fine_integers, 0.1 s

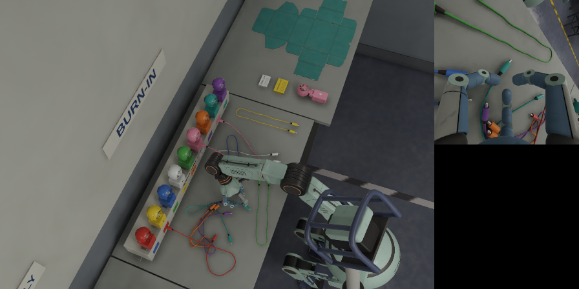R 457 68 36, -54 20 -82, -8 95 29, 23, tips 0 -20 132, 17 9 132, -17 10 132. Base. Camera 211 709 1868, 22 -42 -88, -92 -40 -4
45701,6793,3639,2125,-25561,-3443,2348,0,-1999,13244,1738,939,13212,-1664,1013,13221,0,0,0

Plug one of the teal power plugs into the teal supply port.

45377,6430,3002,1879,-25277,-3672,2345,0,-1936,13300,1733,928,13218,-1726,1069,13229,-4,1,0
